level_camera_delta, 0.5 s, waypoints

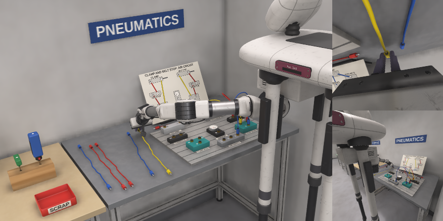R -207 848 1770, -27 71 65, -92 0 -38, 14. Base. Camera 892, -2 39 92, 100 6 0

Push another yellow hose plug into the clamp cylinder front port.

R535439508463540493486 B500500500
